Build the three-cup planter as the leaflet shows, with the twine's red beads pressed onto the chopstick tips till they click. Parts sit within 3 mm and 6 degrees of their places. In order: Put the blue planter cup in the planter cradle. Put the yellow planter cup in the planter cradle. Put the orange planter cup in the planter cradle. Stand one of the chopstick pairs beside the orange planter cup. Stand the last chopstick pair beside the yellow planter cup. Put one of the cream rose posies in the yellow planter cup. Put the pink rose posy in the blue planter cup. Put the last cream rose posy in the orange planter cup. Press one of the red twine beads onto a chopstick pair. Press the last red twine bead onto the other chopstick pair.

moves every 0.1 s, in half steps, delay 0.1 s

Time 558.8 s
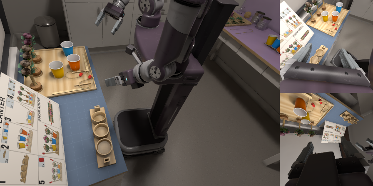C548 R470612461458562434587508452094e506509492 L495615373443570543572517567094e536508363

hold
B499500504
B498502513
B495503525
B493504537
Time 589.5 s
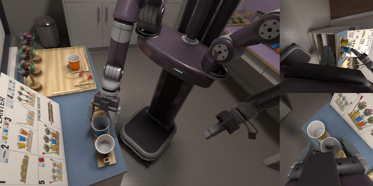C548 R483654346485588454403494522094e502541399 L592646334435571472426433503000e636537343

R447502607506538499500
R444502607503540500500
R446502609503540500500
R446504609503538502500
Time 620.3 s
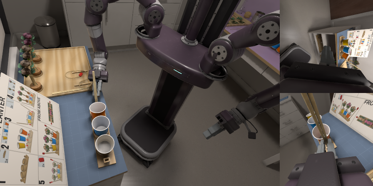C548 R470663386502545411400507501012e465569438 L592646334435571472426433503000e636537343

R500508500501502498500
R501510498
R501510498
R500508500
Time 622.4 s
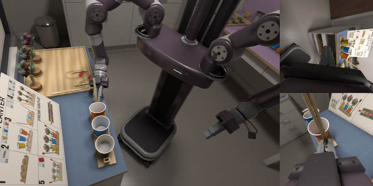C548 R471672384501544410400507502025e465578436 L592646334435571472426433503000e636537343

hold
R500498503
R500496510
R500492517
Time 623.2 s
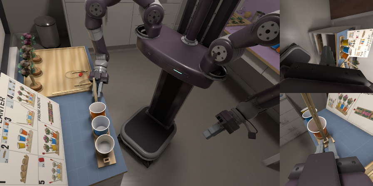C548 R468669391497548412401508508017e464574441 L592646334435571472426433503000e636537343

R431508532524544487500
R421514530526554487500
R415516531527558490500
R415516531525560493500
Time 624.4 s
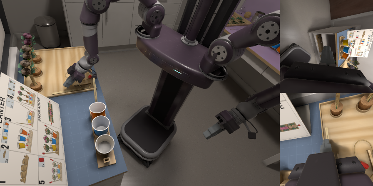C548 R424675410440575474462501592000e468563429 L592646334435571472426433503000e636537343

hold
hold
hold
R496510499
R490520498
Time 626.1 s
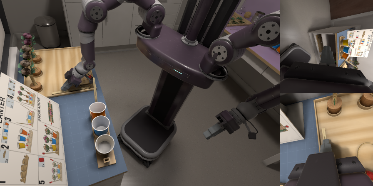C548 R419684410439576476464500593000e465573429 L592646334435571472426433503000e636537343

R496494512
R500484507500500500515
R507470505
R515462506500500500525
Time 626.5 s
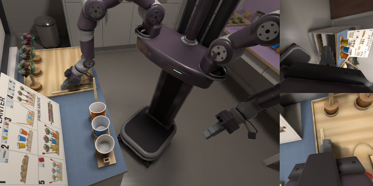C548 R418683413439576476464500593003e464571431 L592646334435571472426433503000e636537343

R517464507
R514472508
R508484506
hold
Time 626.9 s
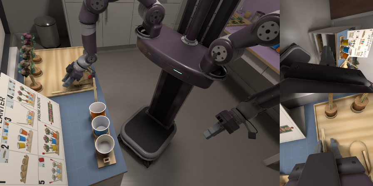C548 R421675414439576476464500593028e466564432 L592646334435571472426433503000e636537343

hold
hold
hold
R507498500
R517500500500500500494
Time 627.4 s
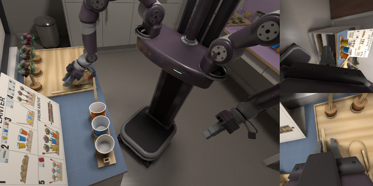C548 R422675414439576476464500593028e466563432 L592646334435571472426433503000e636537343

R524500500
R527502500
R526502501
R519500501499500502500
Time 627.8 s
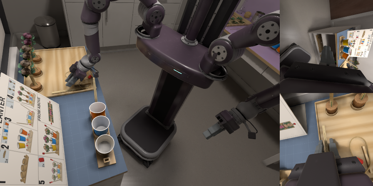C548 R427675414439576476464500593022e468563431 L592646334435571472426433503000e636537343

R509500501
hold
R502500501
hold
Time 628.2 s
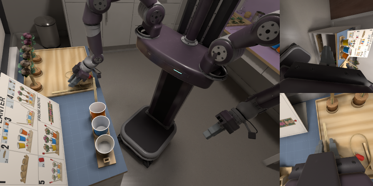C548 R429675414439575476464500593022e468563430 L592646334435571472426433503000e636537343

hold
R499504502
R496508499
R491516499
R490522498
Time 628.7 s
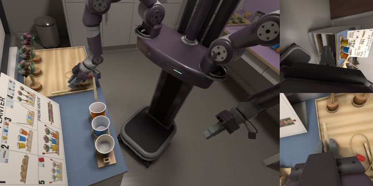C548 R428677413439575476464500593022e468565430 L592646334435571472426433503000e636537343

R490522498
R494520498
R497516500
R500512500
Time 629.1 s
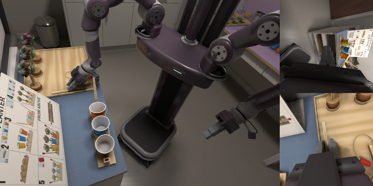C548 R426682413439575476464500593022e467570429 L592646334435571472426433503000e636537343

R500510500
R502508501
R500506503
R500504503
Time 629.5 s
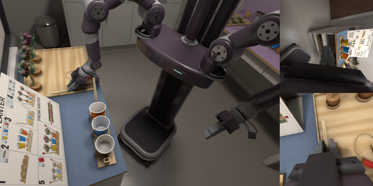C548 R426685413439575476464500593022e467572429 L592646334435571472426433503000e636537343

hold
hold
R500498500500500500478
hold
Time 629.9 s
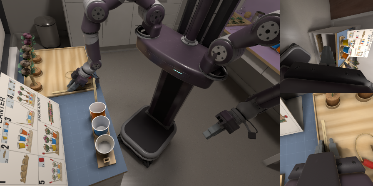C548 R426685413439575476464500593022e466573429 L592646334435571472426433503000e636537343

hold
hold
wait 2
R499498502
R494494498
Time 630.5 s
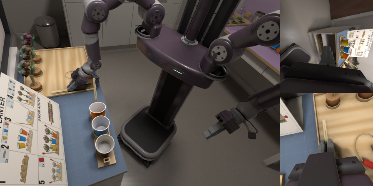C548 R426685413439575476464500593011e466573429 L592646334435571472426433503000e636537343

R485490494
R476488493
R465488488
R457488485
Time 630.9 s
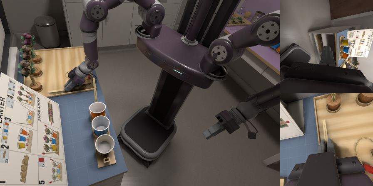C548 R422683411439575476464500593011e466572429 L592646334435571472426433503000e636537343

R457482485500502500500
R466472486498504499500
R479454481492510494500
R494442477486520488500
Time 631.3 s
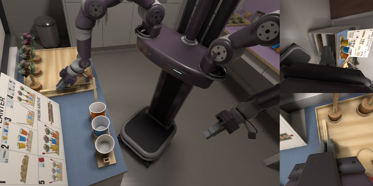C548 R414678407439576477466502594011e465569428 L592646334435571472426433503000e636537343

R511434466478530482500
R526432452472536478500
R536434438471536475500
R543438425470536474500
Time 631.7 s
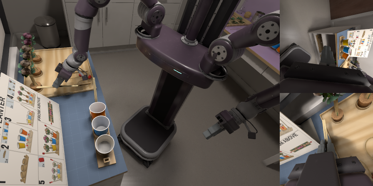C548 R417664398444580477491522597011e469555424 L592646334435571472426433503000e636537343

R549446420471532472500
R554450416472528473500
R556454412474526474500
R560460410475524473500
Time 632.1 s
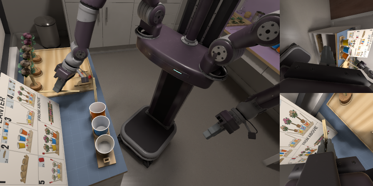C548 R428652380454584472520540589011e478543417 L592646334435571472426433503000e636537343

R563464410476522471500
R566466409477522470500
R570468407479522471500
R571470406480522469500
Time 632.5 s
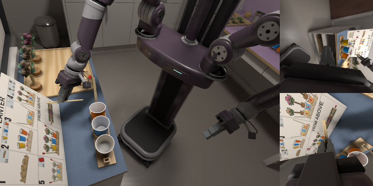C548 R442645361467587465545548576011e486538412 L592646334435571472426433503000e636537343

R573474407481520467500
R576474409481520467500
R578478413482520466500
R578480416485520465500
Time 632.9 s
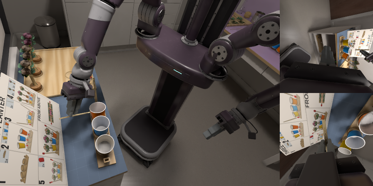C548 R458640341481589458567543561011e493537405 L592646333435571472426433503000e636537343

R583484416486520464500
R585484418486520461500
R585486420486520461500
R586490426489520460500
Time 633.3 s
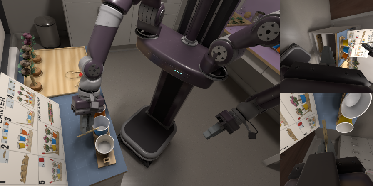C548 R476636323498587451585527545011e498539398 L592647333435571472426433503000e636537343

R580496434490518461500
R571504444491514464500
R550518467494510474500
R528532488496506485500
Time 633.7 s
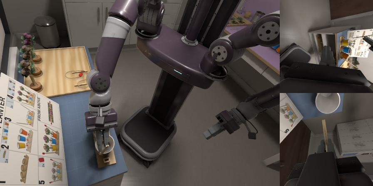C548 R493637309515583446594505533011e502544391 L592646333435571472426433503000e636537343

R510544502497504493500
R499550512
R497548515
R498542513
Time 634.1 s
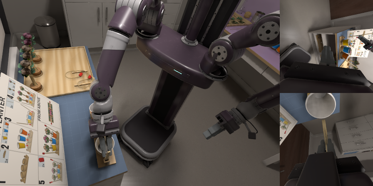C548 R495647309517581445595501530011e502552389 L592646334435571472426433503000e636537343

R498530510
R497518508
R498508506
hold
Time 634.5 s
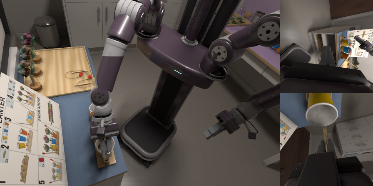C548 R494653310517581444595501530011e501558389 L592646334435571472426433503000e636537343

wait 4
R500500503
R503500502498498499500
R505500503
hold
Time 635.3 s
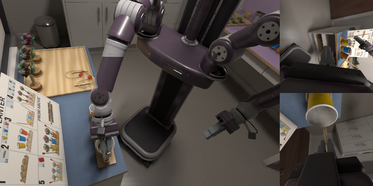C548 R494653310518581444595501531011e501558389 L592646334435571472426433503000e636537343

hold
R500498503
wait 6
R499498504
hold
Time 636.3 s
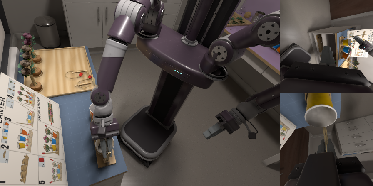C548 R495653311518581444595500531011e501558389 L592646334435571472426433503000e636537343

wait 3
R500500503
R502504504
R502506504
R499508504
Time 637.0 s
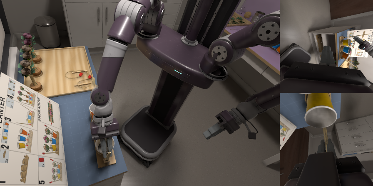C548 R495654311518581444595500531011e501559389 L592646334435571472426433503000e636537343

R498508506
R499506504
R499504504
hold
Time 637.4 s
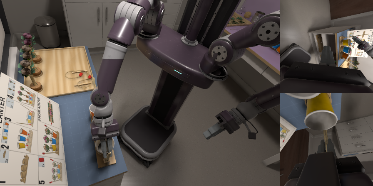C548 R495656311518581444595500531011e501560389 L592646334435571472426433503000e636537343

hold
R499498502
hold
R500500503
R499502504
R499508504
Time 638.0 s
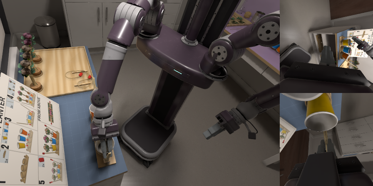C548 R495657312518581444595500531011e501561389 L592646334435571472426433503000e636537343

R498514506
R499518509
R500516507
R499510504
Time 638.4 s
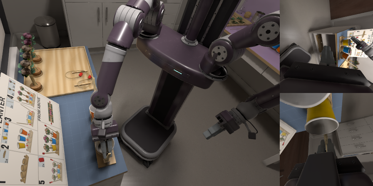C548 R495660312518581444595500531011e501563390 L592646334435571472426433503000e636537343

R499506504
R499504504
hold
hold
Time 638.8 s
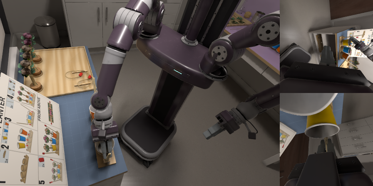C548 R495662313518581444595500531011e501565390 L592646334435571472426433503000e636537343

R500500503500498500515
hold
hold
hold
